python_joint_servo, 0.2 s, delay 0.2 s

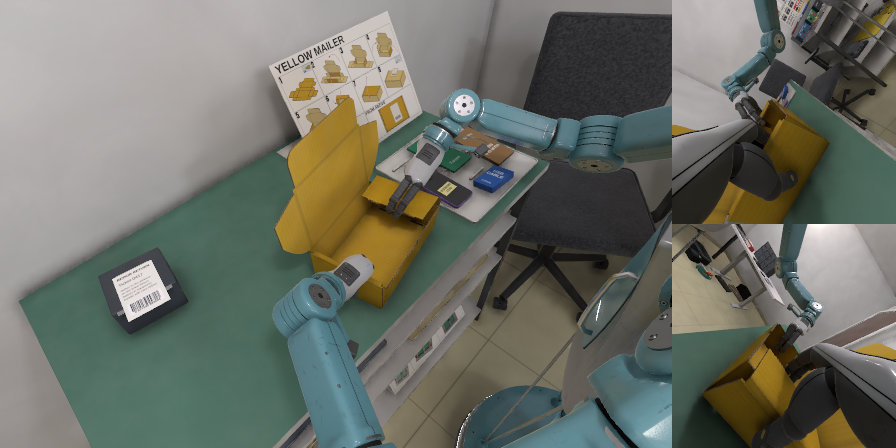R joints 52 14 -38 77 79 -72 -74, 537 -2 874, 21 31 -93, -21 94 27, 76, tips 15 -4 124, 21 88 126, 4 86 126. L joints 30 46 -28 97 93 -58 -77, 492 204 836, 32 -24 -92, -6 96 -27, 4, tips 16 -40 122, 21 -59 124, 5 -59 122. Torso joints 281. Base. Camera 181 507 1471, 51 -45 -73, -71 -70 -6
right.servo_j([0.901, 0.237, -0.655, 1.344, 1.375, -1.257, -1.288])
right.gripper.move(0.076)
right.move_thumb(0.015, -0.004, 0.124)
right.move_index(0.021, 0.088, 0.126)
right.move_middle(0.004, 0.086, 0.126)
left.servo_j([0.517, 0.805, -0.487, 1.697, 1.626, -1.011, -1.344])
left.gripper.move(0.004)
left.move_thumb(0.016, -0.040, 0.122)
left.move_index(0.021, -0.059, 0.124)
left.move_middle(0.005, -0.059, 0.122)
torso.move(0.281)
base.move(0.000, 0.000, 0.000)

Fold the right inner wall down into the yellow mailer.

right.servo_j([0.902, 0.235, -0.656, 1.344, 1.373, -1.256, -1.287])
right.gripper.move(0.035)
right.move_thumb(0.016, 0.028, 0.124)
right.move_index(0.021, 0.070, 0.124)
right.move_middle(0.005, 0.076, 0.123)
left.servo_j([0.516, 0.804, -0.486, 1.695, 1.628, -1.010, -1.349])
left.gripper.move(0.000)
left.move_thumb(0.016, -0.050, 0.119)
left.move_index(0.021, -0.052, 0.121)
left.move_middle(0.005, -0.051, 0.117)
